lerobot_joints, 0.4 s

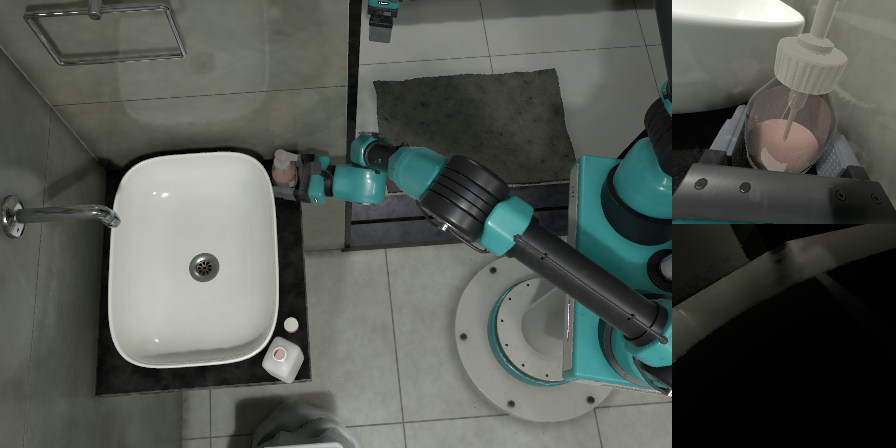R joints -5 24 93 -22 66 15, 612 -325 1096, 0 0 -100, 0 -100 0, 94. L joints -27 78 78 32 -62 -33, 788 -100 794, 99 -1 -13, -1 -100 0, 66. Camera 576 433 2077, 6 -32 -94, -99 -15 -1
{"right_j1.pos": -5.0, "right_j2.pos": 24.2, "right_j3.pos": 93.4, "right_j4.pos": -22.0, "right_j5.pos": 65.9, "right_j6.pos": 14.6, "right_grip.pos": 100, "left_j1.pos": -26.5, "left_j2.pos": 78.5, "left_j3.pos": 77.5, "left_j4.pos": 32.3, "left_j5.pos": -61.7, "left_j6.pos": -33.1, "left_grip.pos": 70}

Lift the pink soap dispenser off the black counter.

{"right_j1.pos": -5.2, "right_j2.pos": 23.8, "right_j3.pos": 94.1, "right_j4.pos": -22.0, "right_j5.pos": 65.6, "right_j6.pos": 15.0, "right_grip.pos": 100, "left_j1.pos": -26.8, "left_j2.pos": 77.7, "left_j3.pos": 80.4, "left_j4.pos": 31.9, "left_j5.pos": -63.5, "left_j6.pos": -31.8, "left_grip.pos": 65}
